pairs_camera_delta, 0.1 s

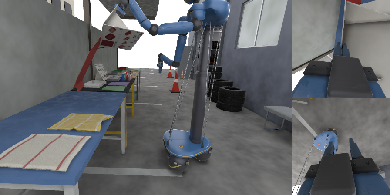R 196 -354 2188, -2 97 24, 32 -22 92, 50. L -288 -650 1322, -64 75 18, 77 61 18, 7. Base. Camera 1232, 3 -97 -26

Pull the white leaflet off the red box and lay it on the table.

R: position x=-2 y=+0 z=-3 rotation rx=+0.2 ry=+0.0 rz=-0.2 | L: position x=-3 y=+3 z=-4 rotation rx=+0.0 ry=+0.0 rz=+0.1 grip=-7 | base forward=+0 left=+0 turn_left=+0.0
